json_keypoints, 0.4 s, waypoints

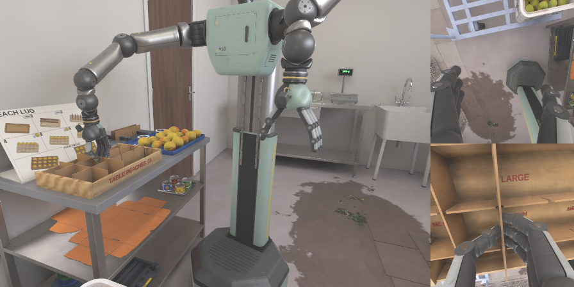R 555 -380 78, -10 -4 -99, -96 -25 11, 0, tips 0 -9 144, 23 7 147, 0 6 147, -23 7 146. L 432 365 255, 0 0 -100, 0 -100 0, 126, tips 0 76 145, 23 -74 147, 0 -74 147, -23 -74 147. Base. Camera 1071 576 421, -79 -55 -27, -58 81 2
{"right": {"points": [567.4, -375.6, 197.5, 564.6, -377.7, 77.2, 545.4, -382.8, 79.4], "thumb": [0.0, -8.5, 144.3], "index": [23.0, 6.6, 146.5], "middle": [0.0, 6.4, 146.9], "ring": [-23.0, 6.7, 145.9]}, "left": {"points": [431.8, 365.6, 375.2, 431.6, 292.4, 255.3, 431.6, 438.5, 255.1], "thumb": [0.0, 75.8, 144.9], "index": [23.0, -74.1, 146.5], "middle": [0.0, -74.1, 146.5], "ring": [-23.0, -74.1, 146.5]}, "base": [0.0, 0.0, 0.000]}

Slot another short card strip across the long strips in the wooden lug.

{"right": {"points": [567.1, -375.8, 187.8, 564.6, -378.0, 67.4, 545.4, -383.0, 69.6], "thumb": [0.0, 7.5, 135.8], "index": [23.0, -2.8, 141.7], "middle": [0.0, -4.2, 141.6], "ring": [-23.0, -2.9, 141.3]}, "left": {"points": [431.5, 365.5, 375.3, 431.3, 292.3, 255.4, 431.4, 438.4, 255.2]}}
